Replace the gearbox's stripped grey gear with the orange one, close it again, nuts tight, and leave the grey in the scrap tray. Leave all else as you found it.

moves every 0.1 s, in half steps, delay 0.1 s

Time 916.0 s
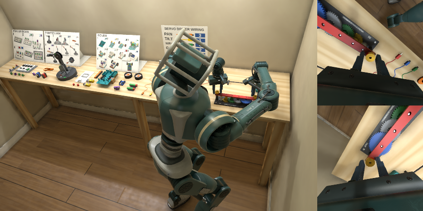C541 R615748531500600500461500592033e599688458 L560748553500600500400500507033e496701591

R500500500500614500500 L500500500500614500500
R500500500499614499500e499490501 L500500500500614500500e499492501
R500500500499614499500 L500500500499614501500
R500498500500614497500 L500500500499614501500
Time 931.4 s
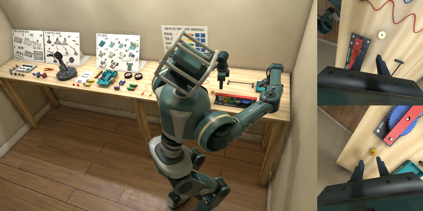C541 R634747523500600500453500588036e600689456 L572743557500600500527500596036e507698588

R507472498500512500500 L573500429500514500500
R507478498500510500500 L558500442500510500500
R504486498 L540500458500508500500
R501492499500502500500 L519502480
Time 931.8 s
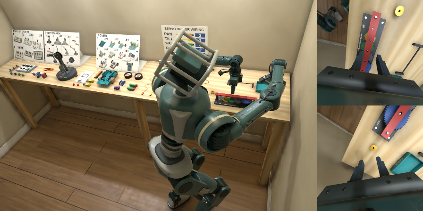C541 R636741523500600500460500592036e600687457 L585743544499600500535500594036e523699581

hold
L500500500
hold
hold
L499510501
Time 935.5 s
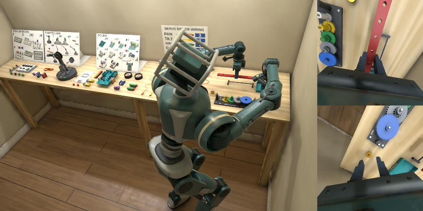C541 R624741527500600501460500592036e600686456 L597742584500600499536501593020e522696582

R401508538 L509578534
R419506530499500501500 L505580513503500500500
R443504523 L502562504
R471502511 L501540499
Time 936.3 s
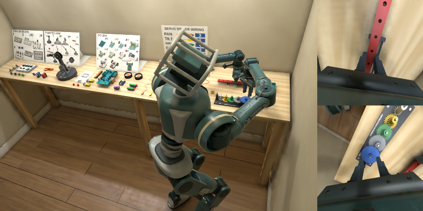C541 R603743536500600500460500592036e596685461 L599762591500600500536500593020e525704579

hold
hold
R500514500500500500494 L500498500500500500512
R499530501
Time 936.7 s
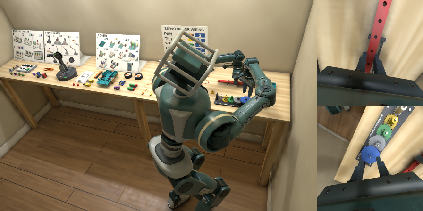C541 R603744536500600500460500592033e596685461 L599762591500600500536500593026e525704579

R499540501 L500498500
R499540501 L500494500
R500534500 L500482500e499486504
R500524500 L500470500e500478506
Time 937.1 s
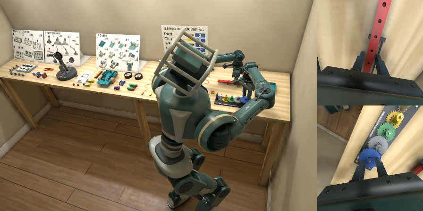C541 R603751536500600500460500592030e596689462 L599762591500600500536500593032e525704579

L499462501
L500458500
L500450500
L500444500
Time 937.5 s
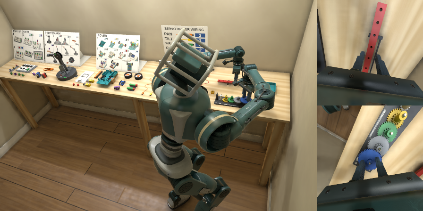C541 R603753536500600500460500592030e596690462 L599752591500600500536500593032e525698580

L500452500
L500466500
L500484500
hold
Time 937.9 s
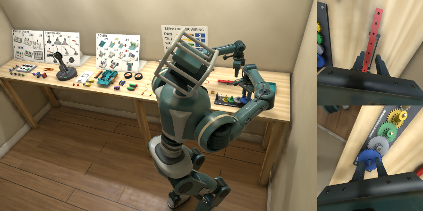C541 R603753536500600500460500592030e596690462 L599744591500600500536500593032e525696580

hold
R500502500500500500477
hold
hold
hold
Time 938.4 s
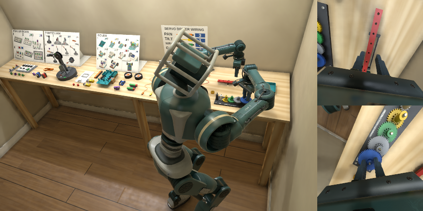C541 R603753536500600500460500592015e596691462 L599744591500600500536500593032e525695580

hold
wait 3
R500484500
R500468500
R500452500
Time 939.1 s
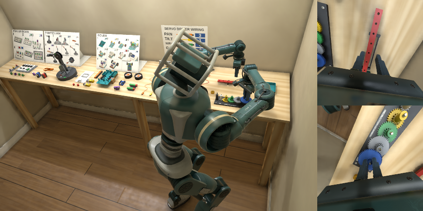C541 R603753536500600500460500592014e596690462 L599744591500600500536500593032e525695580

R504448498
R524452481
R550462462 L498500496500498500500
R573480443 L498498479498492496500
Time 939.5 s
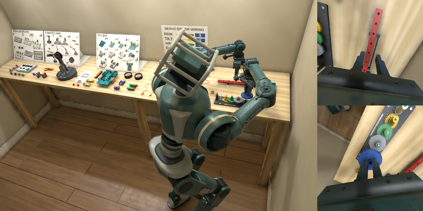C541 R606742533500600500460500592014e599684458 L599744591500600500536500593032e525695580

R585492434 L495498459497486492500
R587500431 L490498441497480486500
R585500434 L485498425494476483500
R568500449 L485498420495472482500
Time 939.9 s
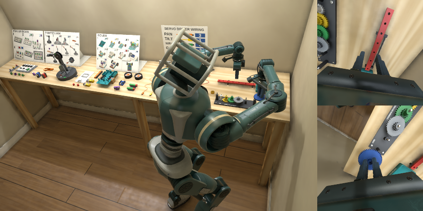C541 R621740522500600500460500592014e604684449 L598744583506600499527499596032e520697583

R549500463 L487498418495472482500e466510515
R524500481 L487498418497472480500e472506512
R510500493 L487498421497472480500
L487498421498472482500
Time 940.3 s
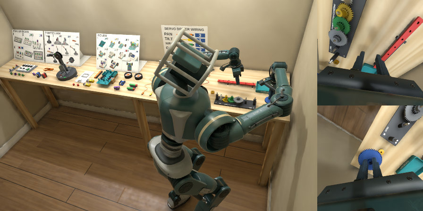C541 R632740513500600500460500592014e607684443 L595743566520598499508499600032e513700586

L487498421498472482500
L487498421501472482500
L487498427501472482500
L489496439501478484500
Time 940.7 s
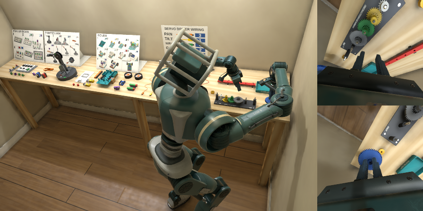C541 R632740513500600500460500592014e607684443 L592743548534594506485499599032e512703586

L492498456501484490500
L495500476501492496500
hold
hold
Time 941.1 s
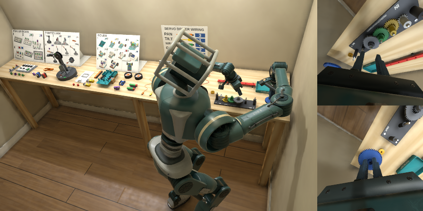C541 R632740513500600500460500592014e607684443 L591742540539591510475500597032e515704585

hold
hold
L501514501500498500497
L501530501
L500540500
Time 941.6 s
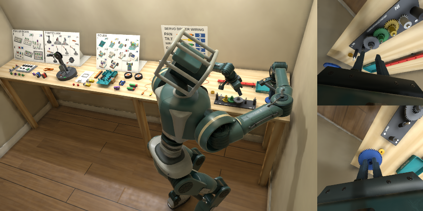C541 R632740513500600500460500592014e607684443 L591744540539591511474500597029e515705584

L500538500
L500532500e492510503
L500524500e496504502
L500512500
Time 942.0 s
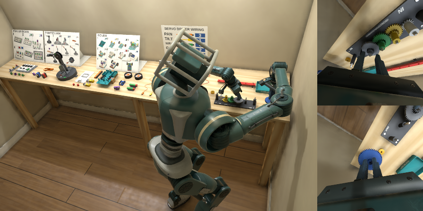C541 R632740513500600500460500592014e607684443 L591751540539591511474500597029e514707584

hold
hold
L500500500500502500477
hold
hold
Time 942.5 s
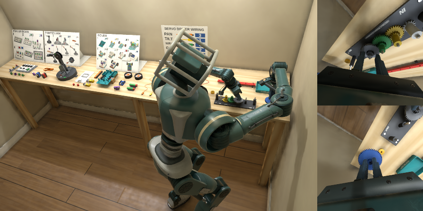C541 R632740513500600500460500592014e607684443 L591753540539591511475500597029e514708584

hold
hold
hold
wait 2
L500486500
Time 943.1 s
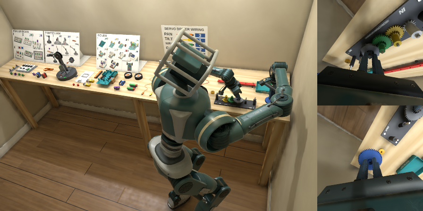C541 R632740513500600500460500592014e607684443 L591753540539591511475500597013e514708584

L500468500
L500452500
L503446503
L522450512
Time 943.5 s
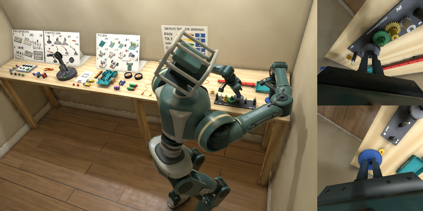C541 R632740513500600500460500592014e607684443 L591746540539591510475500597013e514705585

L546460527
L569478541
L583492549
L592498551e540490478
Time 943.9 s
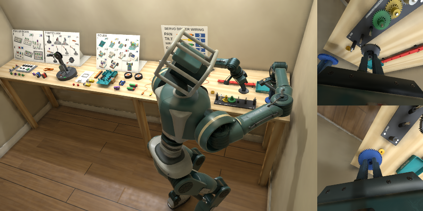C541 R632740513500600500460500592014e607684443 L602739547539592510475500597013e518702583

L593498553e545490473
L592498554e550490468
L592500554e553492462
L592498554e557488455
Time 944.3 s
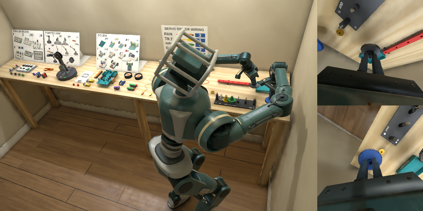C541 R632740513500600500460500592014e607684443 L620739558538592510475500597013e528700578

L591504553e561488445
L580520546e556496441
L565542537e551506441
L537552522e529514461
